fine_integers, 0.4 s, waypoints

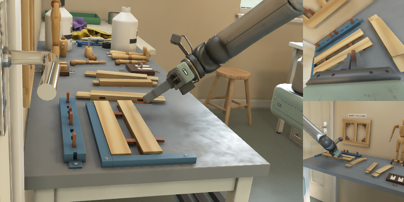R 551 5 830, 80 0 -60, -27 -90 -35, 15. Camera 799 856 1121, -27 -91 -32, -96 26 9
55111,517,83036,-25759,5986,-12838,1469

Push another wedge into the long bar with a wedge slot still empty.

53990,571,80576,-27703,307,-14578,0
